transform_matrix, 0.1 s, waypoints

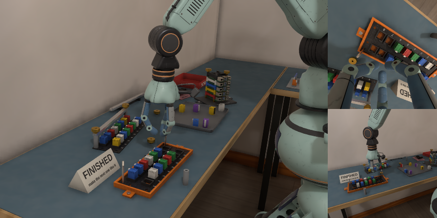R 350 310 84, 1 1 -100, -1 100 1, 13, tips 0 -16 146, 12 7 145, -12 7 145. Base. Camera -42 1104 465, 41 -85 -34, -89 -45 5
matrix: -1.000 -0.014 0.007 0.350 -0.014 1.000 0.006 0.310 -0.007 0.006 -1.000 0.084; gripper: 0.013; thumb: 0.000 -0.016 0.146; index: 0.012 0.007 0.145; middle: -0.012 0.007 0.145
base: 0.000 0.000 0.000

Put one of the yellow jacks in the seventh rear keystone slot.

matrix: -1.000 -0.012 0.004 0.373 -0.012 1.000 0.004 0.228 -0.004 0.004 -1.000 0.100; gripper: 0.027; thumb: 0.000 -0.022 0.146; index: 0.018 0.011 0.146; middle: -0.018 0.011 0.146
